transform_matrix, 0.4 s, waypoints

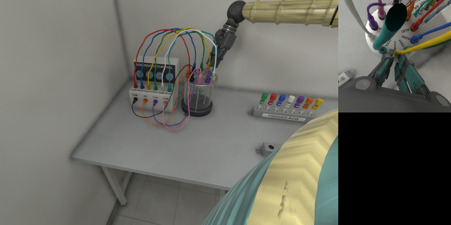R 836 -293 243, -6 37 -93, 99 17 0, 12. Base. Camera 134 133 602, 73 -20 -66, -27 -96 -1
matrix: -0.160 0.985 -0.060 0.836 0.914 0.171 0.369 -0.293 0.374 0.004 -0.928 0.243; gripper: 0.012
base: 0.000 0.000 0.000

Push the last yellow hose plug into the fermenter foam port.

matrix: -0.160 0.985 -0.059 0.836 0.914 0.170 0.369 -0.293 0.374 0.005 -0.928 0.236; gripper: 0.007
